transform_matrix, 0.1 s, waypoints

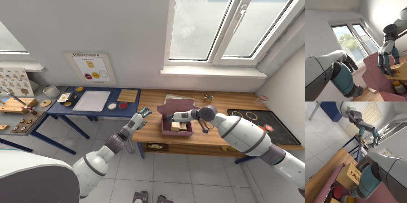R 540 -75 138, 29 20 -93, -12 98 18, 51, tips 21 18 153, 30 88 154, 6 90 154. L 491 121 215, 74 -35 -58, -53 24 -82, 61, tips 21 -17 153, 30 -98 155, 6 -99 155. Base. Head 11 48. Camera 125 15 802, 65 12 -75, 18 -98 0
right matrix: -0.948 -0.120 0.294 0.540 -0.060 0.977 0.204 -0.075 -0.312 0.176 -0.934 0.138; gripper: 0.051; thumb: 0.021 0.018 0.153; index: 0.030 0.088 0.154; middle: 0.006 0.090 0.154
left matrix: -0.426 -0.526 0.736 0.491 -0.905 0.241 -0.352 0.121 0.008 -0.816 -0.579 0.215; gripper: 0.061; thumb: 0.021 -0.017 0.153; index: 0.030 -0.098 0.155; middle: 0.006 -0.099 0.155
base: 0.000 0.000 0.000
head: 0.184 0.844

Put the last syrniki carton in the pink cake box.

right matrix: -0.947 -0.116 0.299 0.544 -0.055 0.977 0.205 -0.050 -0.316 0.177 -0.932 0.129; gripper: 0.036; thumb: 0.022 0.041 0.149; index: 0.030 0.075 0.152; middle: 0.006 0.082 0.152
left matrix: -0.428 -0.525 0.736 0.491 -0.904 0.241 -0.353 0.121 0.008 -0.816 -0.578 0.215; gripper: 0.060; thumb: 0.022 -0.017 0.153
head: 0.189 0.845
